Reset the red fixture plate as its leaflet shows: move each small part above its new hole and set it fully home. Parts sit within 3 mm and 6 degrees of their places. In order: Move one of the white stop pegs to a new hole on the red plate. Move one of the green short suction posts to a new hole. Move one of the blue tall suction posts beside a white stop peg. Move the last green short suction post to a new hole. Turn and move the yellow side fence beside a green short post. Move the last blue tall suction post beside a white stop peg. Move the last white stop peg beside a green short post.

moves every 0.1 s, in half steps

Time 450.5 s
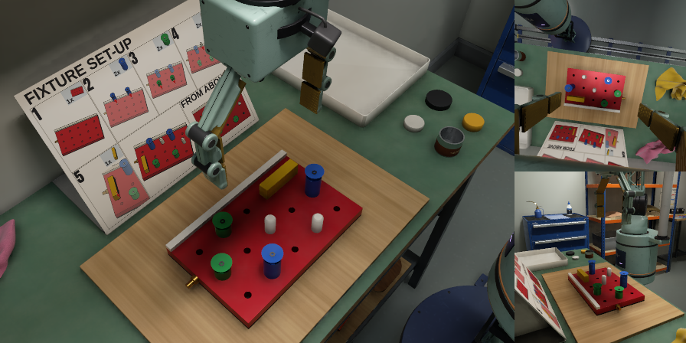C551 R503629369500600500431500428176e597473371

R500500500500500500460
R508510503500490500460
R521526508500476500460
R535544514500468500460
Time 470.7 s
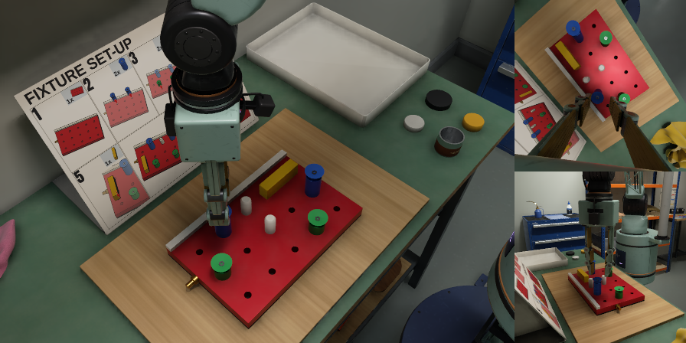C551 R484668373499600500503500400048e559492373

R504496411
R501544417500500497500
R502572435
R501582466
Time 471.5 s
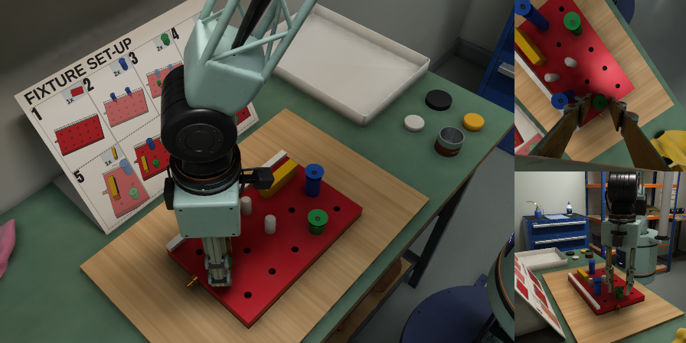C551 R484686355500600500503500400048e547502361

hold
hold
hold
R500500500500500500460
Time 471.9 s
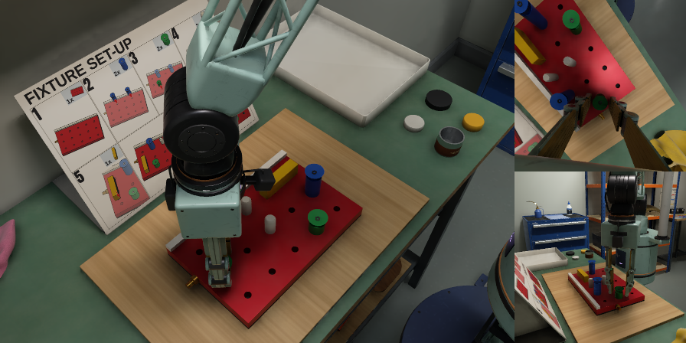C551 R484687355500600500503500400048e547502361

R500500500500500500460
R500500500500500500460
R501500501500500500460
R500500500500500500465
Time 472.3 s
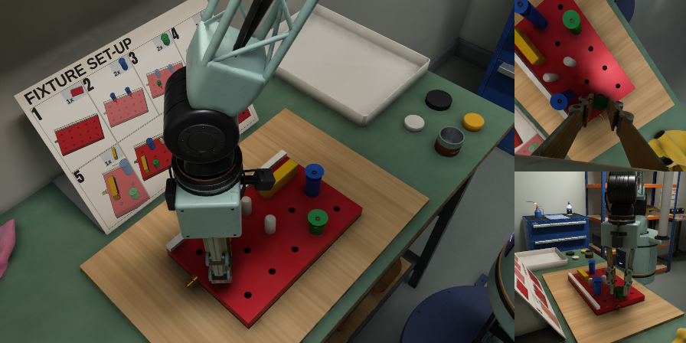C551 R484687355500600500503500400034e547502362

hold
R500500500
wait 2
R500484500
R500466500
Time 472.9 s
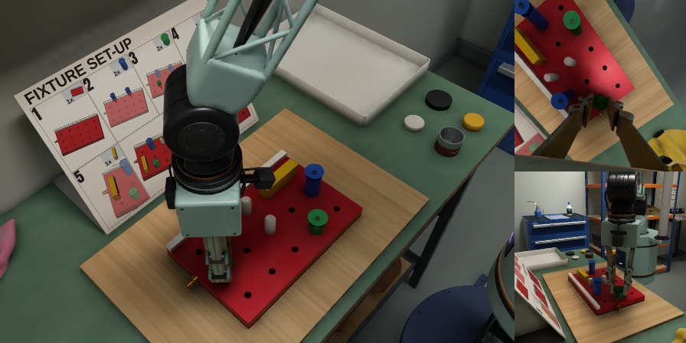C551 R484685355500600500503500400033e547502362

R506446500
R514440500
R540450501
R565470502
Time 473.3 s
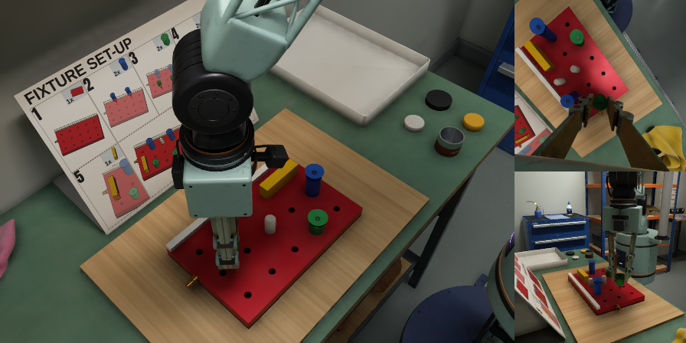C551 R490674355499600500503500400033e557494362

R582494502
R585508502
R562524502
R535536500
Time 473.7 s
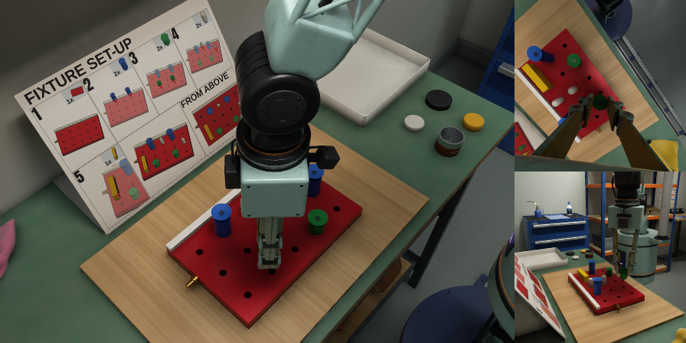C551 R505677356498600500503500400033e564489362

R513534499
R503522500
R500508500
hold
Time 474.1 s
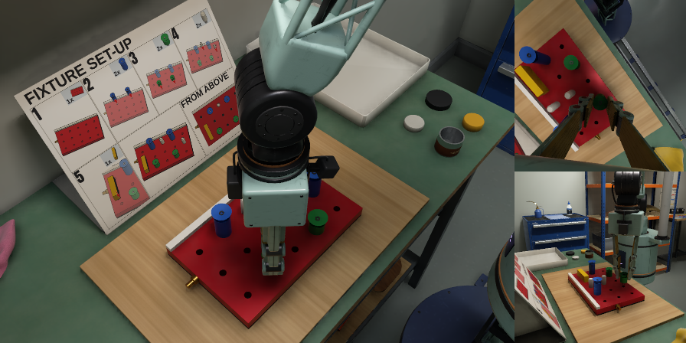C551 R505681355500600500503500400033e560492362

R500500500
hold
hold
R500508500
R500516500
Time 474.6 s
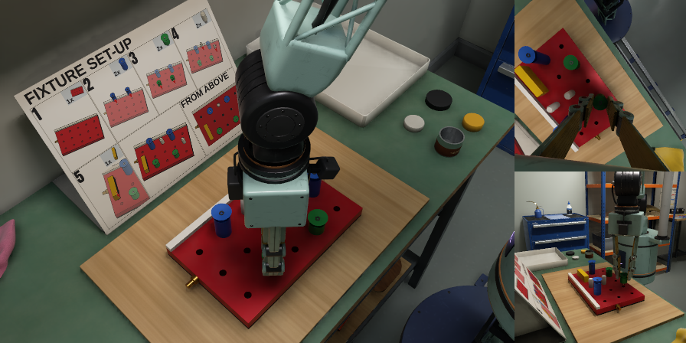C551 R505682356500600500503500400033e560492362

R500522500
R500522500
R500520500
R500518500
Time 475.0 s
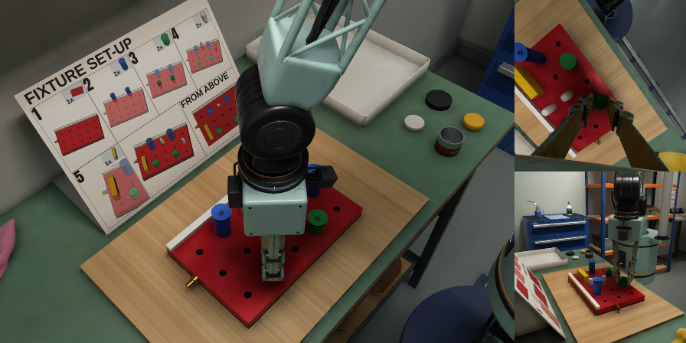C551 R505687356500600500503500400033e556495361

R500510500
hold
hold
R500506500500500500511
hold
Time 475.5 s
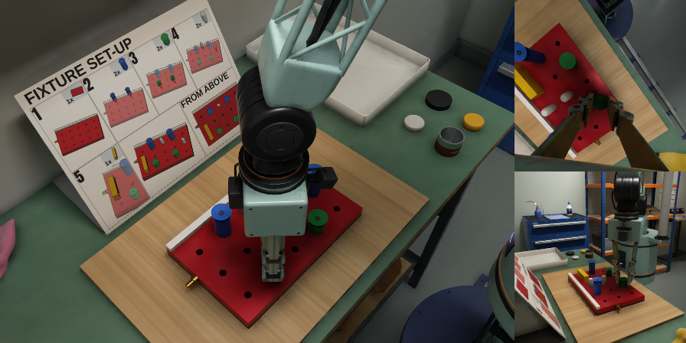C551 R505687356500600500503500400034e555495361

hold
hold
hold
hold
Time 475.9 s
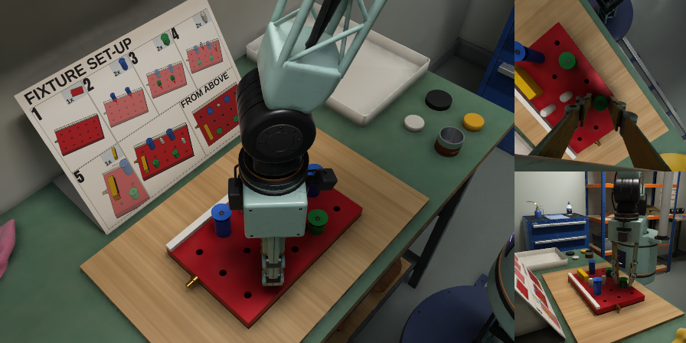C551 R505688356500600500503500400045e555496361

R500476500
R501448501500498500500
R501420507500486500500
R501414518500472500500
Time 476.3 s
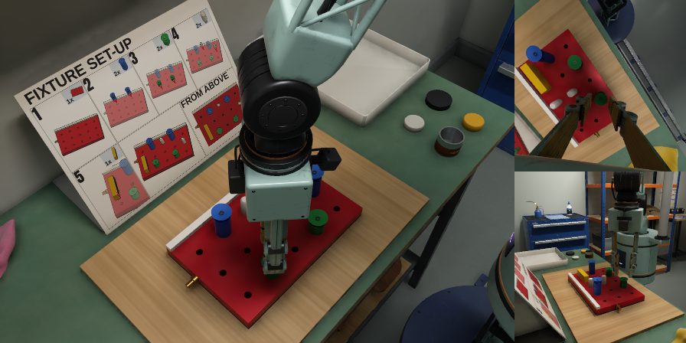C551 R506678356499600500507500400045e563490362

R501436551500466500500
R505466584500464497500
R503492605500464497500
R504500606501464499500
